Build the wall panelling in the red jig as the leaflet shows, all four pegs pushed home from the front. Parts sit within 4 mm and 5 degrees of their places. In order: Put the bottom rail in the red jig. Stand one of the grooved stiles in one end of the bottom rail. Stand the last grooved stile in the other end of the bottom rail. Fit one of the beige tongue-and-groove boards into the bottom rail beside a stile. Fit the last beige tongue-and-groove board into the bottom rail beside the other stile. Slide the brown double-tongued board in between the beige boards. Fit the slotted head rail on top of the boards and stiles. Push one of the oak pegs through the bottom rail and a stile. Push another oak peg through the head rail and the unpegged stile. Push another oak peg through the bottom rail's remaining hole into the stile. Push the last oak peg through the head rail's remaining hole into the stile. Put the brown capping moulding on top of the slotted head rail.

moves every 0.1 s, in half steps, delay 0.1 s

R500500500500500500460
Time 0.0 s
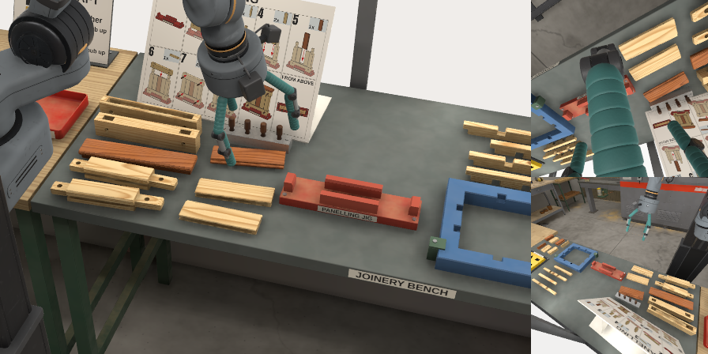C540 R497709535520596521402519504128e442597532

R493504513500500500460
R483508533500500500460
R470514557500500500460
R458520575500500500460
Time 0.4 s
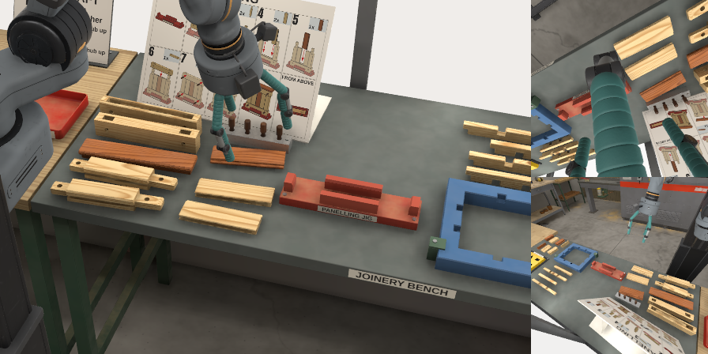C540 R495710540520596521402519504112e441597533

R452522584500498502460
R451522588499494504460
R451524590500490510460
R449526590501484516461
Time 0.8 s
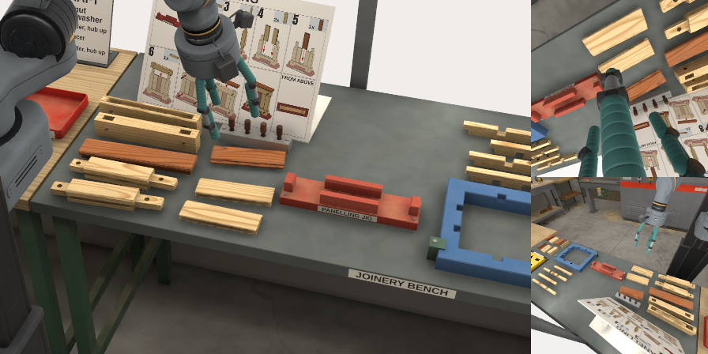C540 R484715558517596521401517501076e436597543

R447526591504478521500
R447524591505474524500
R447524589505472526500
R447524589507472528500
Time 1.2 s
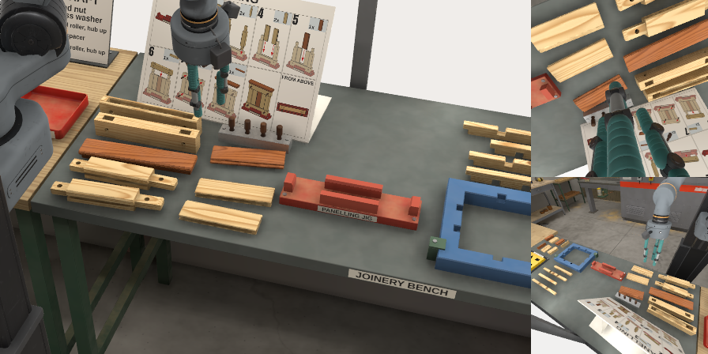C540 R471721581494597523402499481042e442601555

R447526589509470528500
R447526589512468531500
R447526589514470531500
R449526588516470532500
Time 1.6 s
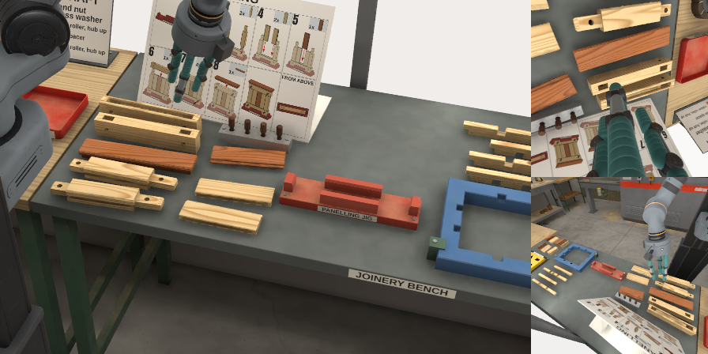C540 R460726597470592524410481462042e450608564

R447526589518470530500
R447528587520470531500
R448530583521474529500
R453532578519478526500
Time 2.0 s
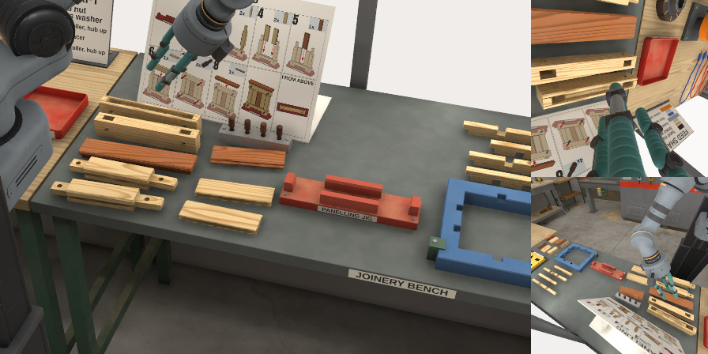C540 R448733616444579523428467440042e460624578

R461530561515486517500
R473528541509496508500
R487516522
R496506507
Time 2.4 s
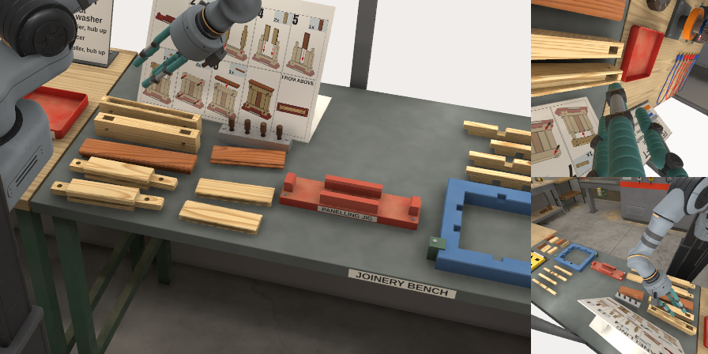C540 R440739628433571523437463431042e462639588

hold
hold
hold
hold
R502522500500498500500
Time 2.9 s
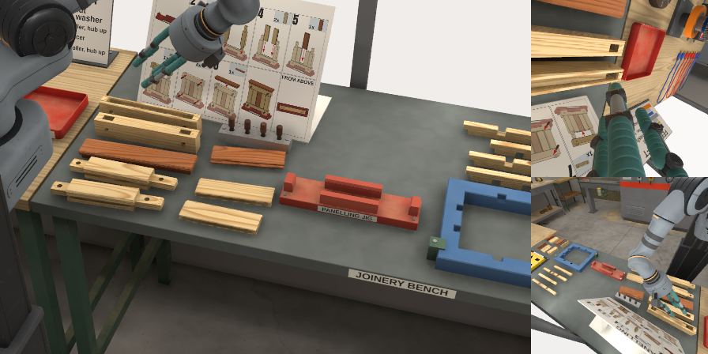C540 R440739628434571524437464431042e462639588

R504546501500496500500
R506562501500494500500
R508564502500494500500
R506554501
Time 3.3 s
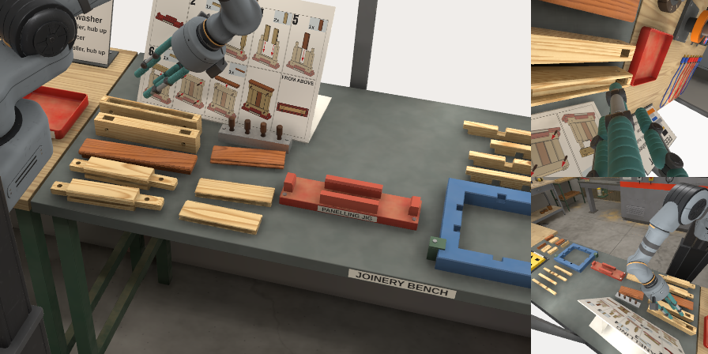C540 R441750628432570522440464429042e465651590

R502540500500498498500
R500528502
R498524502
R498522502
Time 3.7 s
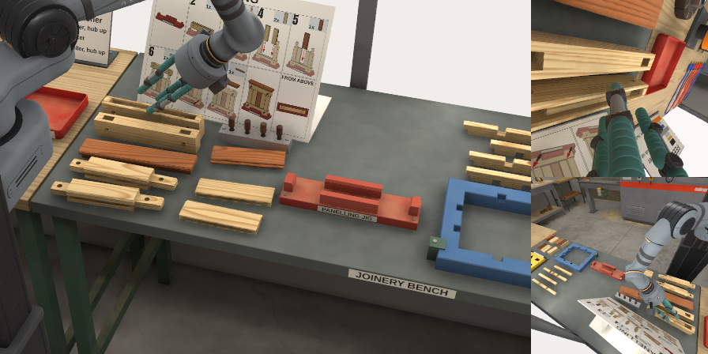C540 R441757629432570520441464428042e466657591

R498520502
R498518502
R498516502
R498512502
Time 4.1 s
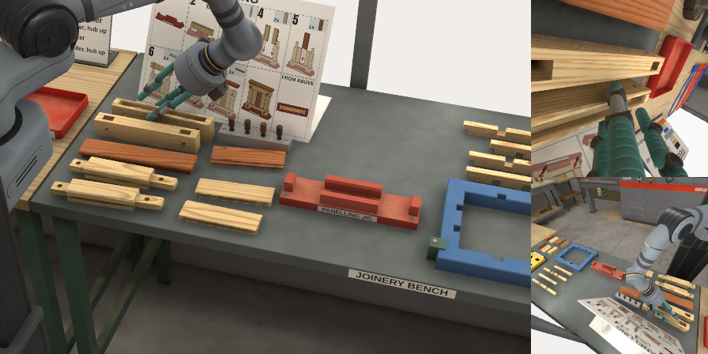C540 R441762629432571521441464428042e466661592

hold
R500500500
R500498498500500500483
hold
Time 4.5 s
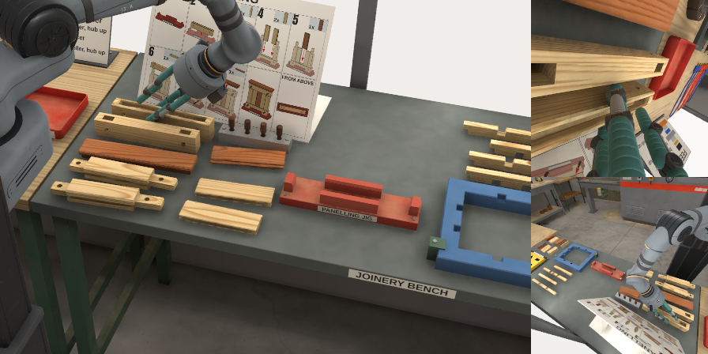C540 R440763629432571521441464428042e466662592

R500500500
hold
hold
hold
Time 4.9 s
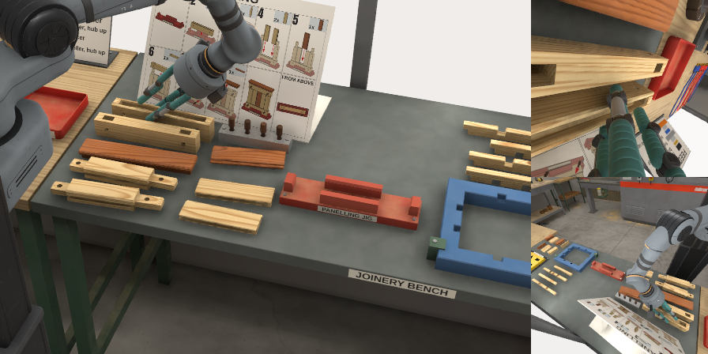C540 R440763629432571521441464428036e466662592

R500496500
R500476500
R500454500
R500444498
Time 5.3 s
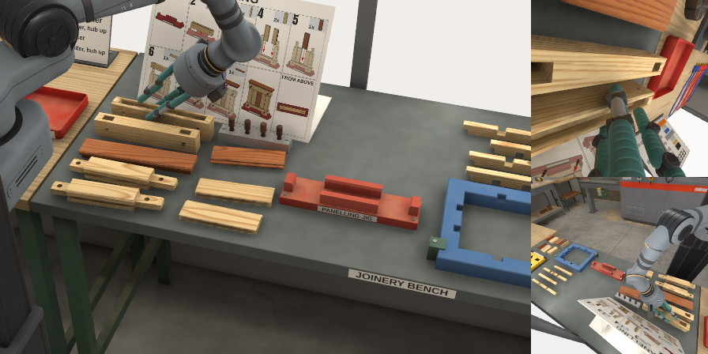C540 R440761629432571521440464428036e465660592

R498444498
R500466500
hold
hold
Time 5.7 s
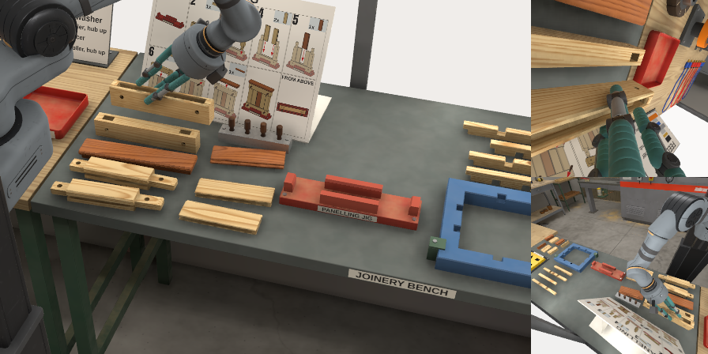C540 R440751629433571521440465428036e464650591

R500500500
R500496500502498498500
R505482497506492493500
R513468495511484486500
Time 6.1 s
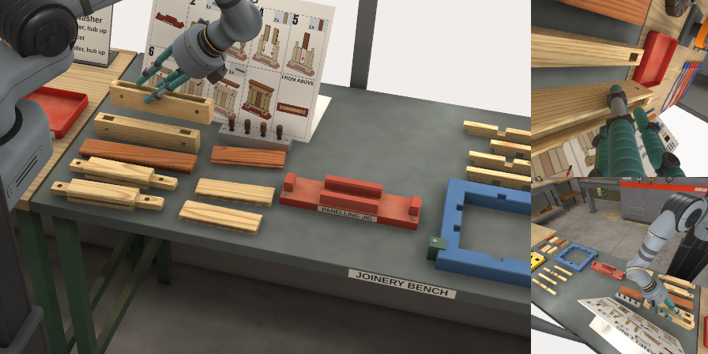C540 R440750629433571521441466427036e464649591

R525460487515476477500
R537458481518468471500
R545462479520464471500
R552468476518462471500
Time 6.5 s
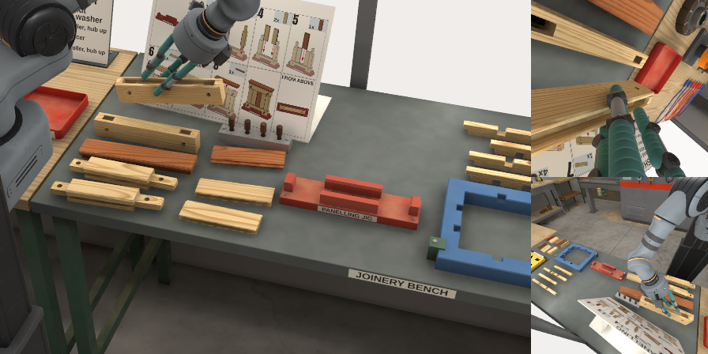C540 R447742626443580518453486413036e461635588

R557474473516460471500
R559478471516460471500
R561480470514458472500
R563482470512458472500
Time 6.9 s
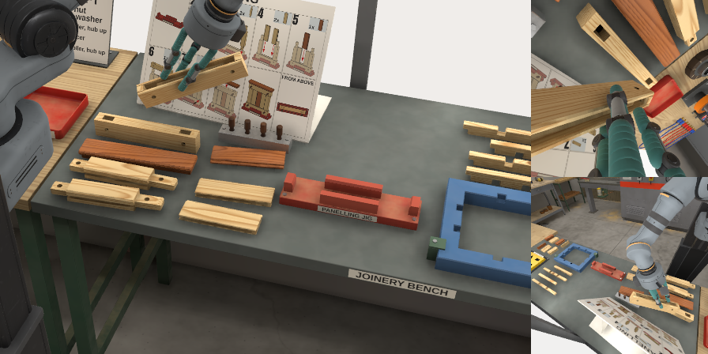C540 R460736620457589514480506402036e459627583

R565486472510458471500
R565488470508458473500
R566488469506456473500
R566490469506456473500
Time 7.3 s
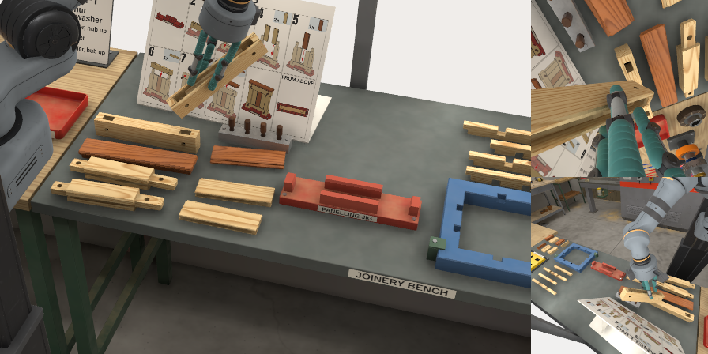C540 R472734614470595510511514402036e459624580

R566490469503454474500
R566492467499454475500
R568494469499454475500
R568496467497454475500
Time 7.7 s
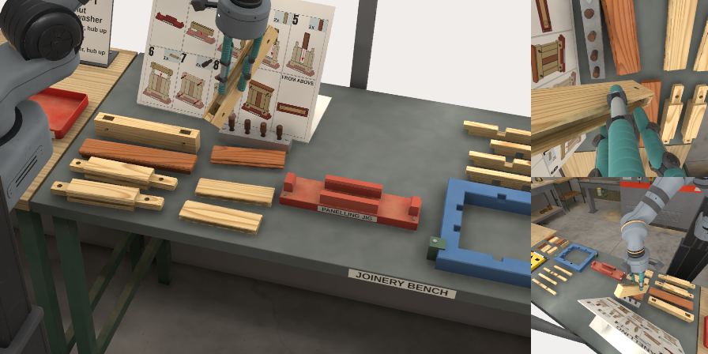C540 R488732607488599504551510414036e460621576

R568496467495454474500
R566496469495456476500
R566498467492454478500
R568500467488454477500
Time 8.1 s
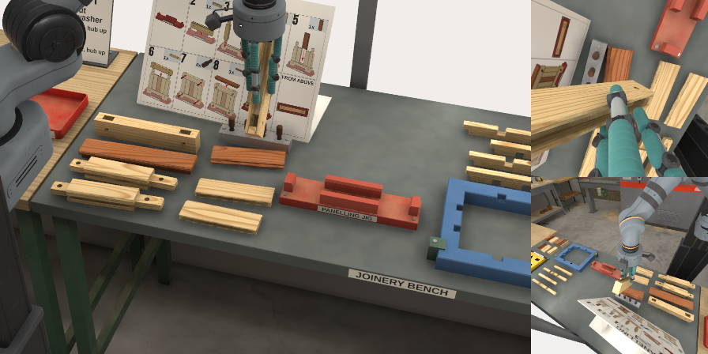C540 R503731599505600500578496437036e462620573

R568502467486454477500
R566502469486456479500
R566504467484456480500
R566506467482456480500
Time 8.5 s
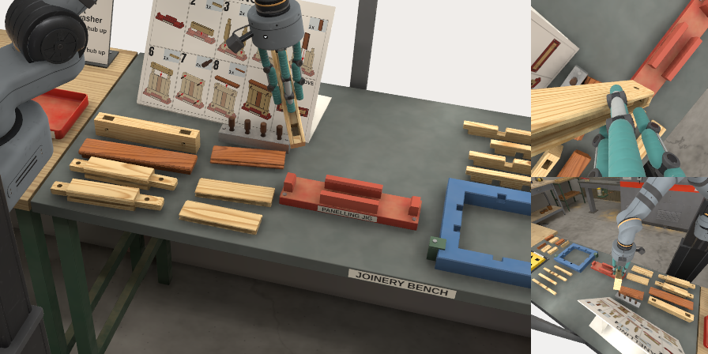C540 R517732593520598495591479465036e464621572

R566508467480456480500
R564508466479458481500
R562510466477458481500
R562512466475460481500
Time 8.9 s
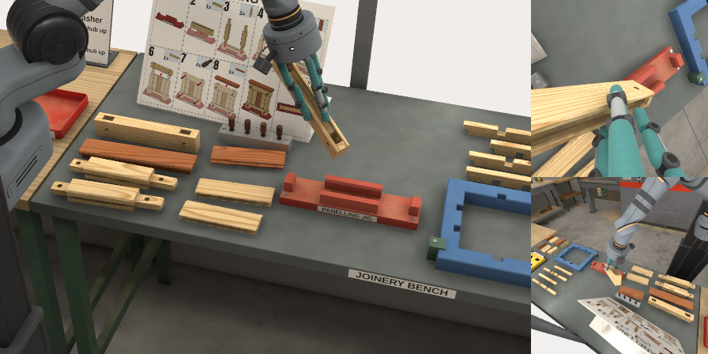C540 R531733586536593491593464501036e467624571

R559516469473460482500
R557518469469460483500
R553522468469462483500
R551526470469464483500
